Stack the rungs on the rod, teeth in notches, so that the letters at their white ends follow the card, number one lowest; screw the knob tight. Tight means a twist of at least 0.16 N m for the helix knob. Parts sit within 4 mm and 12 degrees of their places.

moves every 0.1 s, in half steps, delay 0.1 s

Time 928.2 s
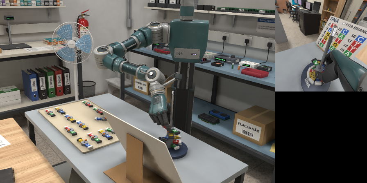C519 R540623501541591488471500404014t516527625i516565625m506545563r490542556l478541551e464569584

Rt500499500i500501500
Rt500499500i500501500
Rt500499500i500502500
Rt500498500i500502500
Rt499494500i500506500m500499502r500499501l500499501
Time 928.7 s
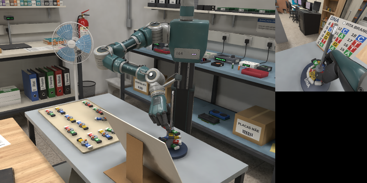C519 R540623501541591488471500404017t517525625i516568625m506545563r490542556l478541551e464570585

Rm500499505r500497503l501497503
Rt499497500i499504500m500498507r500498506l501498505
Rm500499507
Rm500500506r500500503l500500502
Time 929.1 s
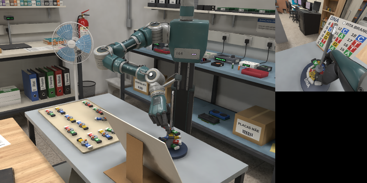C519 R540623501541591487471500404024t516520625i515573625m506543569r490540561l479539555e464570585

Rr500500502l500500502
Rr500500502
Rr500500502l500500502
Rm500500501r500500502
Rr500500502l501500502
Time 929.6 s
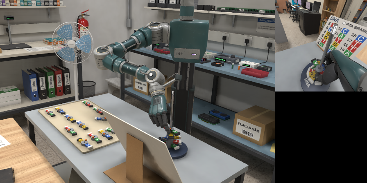C519 R540623501541591488471500404024t515520625i515574625m506543574r490540565l478539558e464570585

R500492503
R496480504
R476466510
R447454518
R418456530
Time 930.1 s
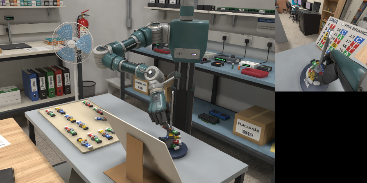C519 R536619502540591488471500404024t515520625i515574625m506543574r490540566l479539559e460566588

R395470544e440458584
R383494555
R379506560
R382516562
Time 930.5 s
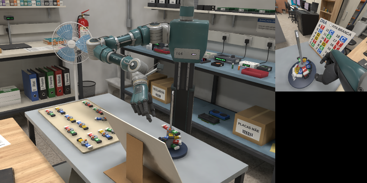C519 R515614511541591487471499404024t515520625i515574625m506543574r490540566l479539559e449559607

R382518562
R383518561501502501500
R382518562
R382516562
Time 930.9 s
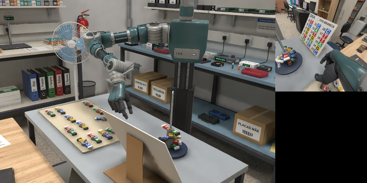C519 R491618523540591487470500405024t515520625i515574625m506543574r490540566l479539559e444554628

R382518562
R382516562
R383518564
R385516562
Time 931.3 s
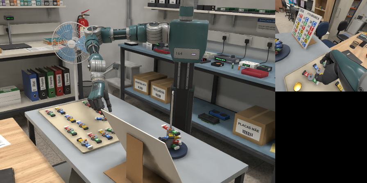C519 R467621535540591487470500405024t515520625i515574625m506543574r490540566l479539559e443549643

R386518561500500500500
R400524553
R425542540
R456550526
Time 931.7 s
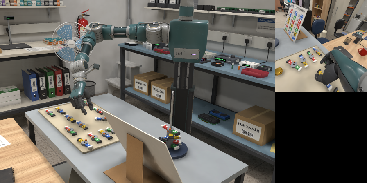C519 R445626546540591487469500405024t515520625i515574625m506543574r490540566l479539559e444547649

R481548513
R496532504
hold
hold
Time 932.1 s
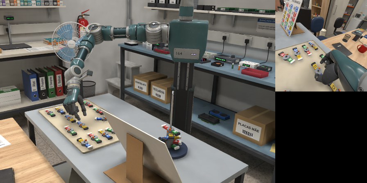C519 R440635548540591487469500405024t515520625i515574625m506543574r490540566l479539559e444549647

R504498501
hold
Rt500501500i500499500
R504508499t500506499i501495499m500500499
R503518497t500502500i500498500m500501500
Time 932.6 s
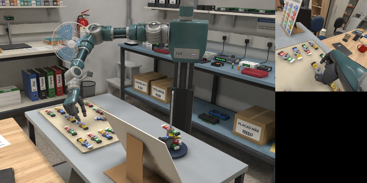C519 R440635548540591487469500405023t516520625i515573625m506543574r490540566l479539559e444550647

R503532497t500505499i500496499
R503538500500498500500t499499500i499501500m500500501
R504532501
R504518501t500501501i500499501
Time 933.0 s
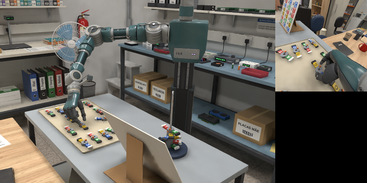C519 R440642548541591487470500405019t515524624i515571625m506544574r490540566l479539560e444553643

Rt500504500i500496500
Rt500505500
Rt500505500i500495500
Rt500504500
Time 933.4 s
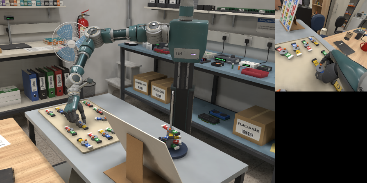C519 R440644548540591487470500405014t515527625i515568625m506543575r490540566l479539560e444553643

Rt500503499i500497499m500500499
R503498500t500507498i501493498m500500497r500501498l500501498
Rt501512496i502488496r500500497l500500497
R503496500i502489497m500500497r500500497
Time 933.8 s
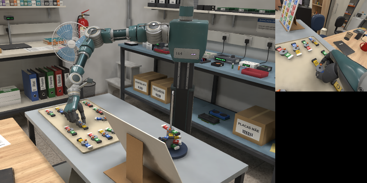C519 R440644548540591487470500405012t515528624i515567625m506543572r490540564l479539558e444553643

R504482501t501513497i501488497m500500497r500500497l501500498
R506462500m500500497r500500497l501501498
R517430495m500500497r500500497l501501498
R536404485500496500500i502488497m500500497r500500497l500500498
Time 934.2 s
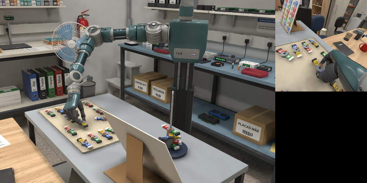C519 R441637548541591487470500405012t515528624i515567625m507544568r490540560l479540555e444550645

R564396468500490500500
R591406453500484500500t501512497m500500497r500501497l500500498
R608414442500480500500
R612418440500476500500e493502456
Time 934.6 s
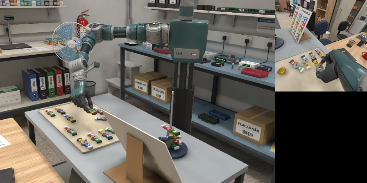C519 R456618539541591491479500402012t515529624i515567625m507544565r490541557l479540552e443548646

R614418442501472499500m500501498r499501499l500501499e493500445
R614418442500470500500e496500431
R614420442500470500500e499500422
R614420442500472500500r500502499l500501499
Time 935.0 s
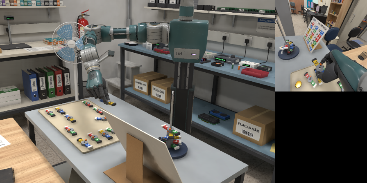C519 R478602527542591499499500400012t515529624i515567625m507545563r490542557l478541552e443548633

R614420442500472500500
R614418442499472499500
R614418442500470497500
R614420442500472500500e531480389
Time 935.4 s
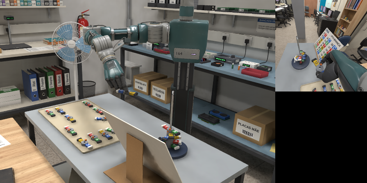C519 R500586516542591508519500402012t515529624i515567625m507545563r490543556l478542551e446547613

R618430440500476500500e541476390
R622442439500480500500e551474389
R622462439499486499500e555480399
R614478442e559488406
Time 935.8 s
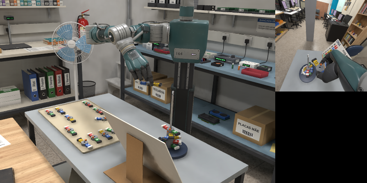C519 R524575503540591514533500406012t515529624i515567625m507545563r490543556l478542551e455542591

R588492458500498500500e546492435
R558498474e533500456
R527502490e516504479
R510500499e506502494
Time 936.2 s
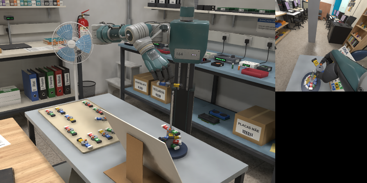C519 R536574497540591515534501406012t515529624i515567625m507545563r490543556l478542551e462541580

hold
R501500501
hold
hold
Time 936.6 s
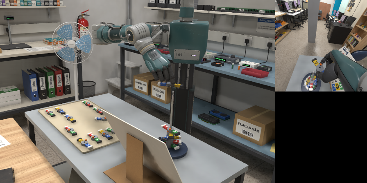C519 R536574497540590515534500406012t515529624i515567625m507545563r490543556l478542551e462540581

hold
R503502503
hold
hold
hold
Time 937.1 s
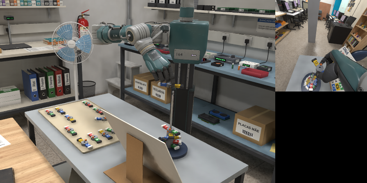C519 R536574497540591515534500406012t515529624i515567625m507545563r490543556l478542551e462541581

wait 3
R507502507
R511506511
R517510517
R518514519
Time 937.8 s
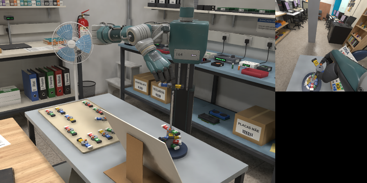C519 R538575498540591515534500406012t515529624i515567625m507545563r490543556l478542551e462541581

R517516517
R513516513
R507510507
R504508504
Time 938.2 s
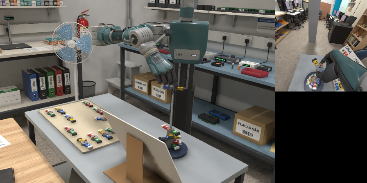C519 R540579501540590515534500406012t515529624i515567625m507545563r490543556l478542551e461542582

R501506501
R504508501
R503506500
R503506503
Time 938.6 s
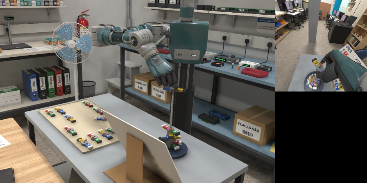C519 R540580500540590515534500406012t515529624i515567625m507545563r490543556l478542551e461543582

hold
hold
hold
R504522501
R504542501
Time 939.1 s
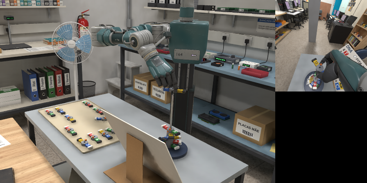C519 R540581501540590515534500406012t515529624i515567625m507545563r490543556l478542551e461544582

R503538503
R501514501
hold
R504498501499500501500
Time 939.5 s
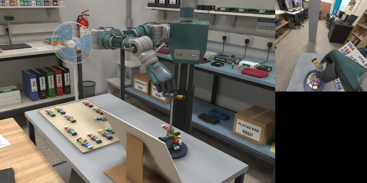C519 R540587501540590515534500406012t515529624i515567625m507545563r490543556l478542551e461546582

hold
hold
R501516501
R501538501e500512500
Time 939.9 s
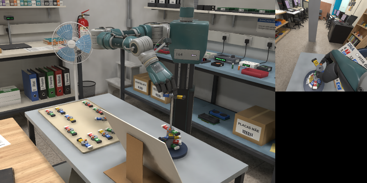C519 R540587501540591514534500406012t515528624i515567625m507545563r490543556l478542551e461546582

R501572501500502500500
R503596500500504500500
R501614501
R501610501e507548499
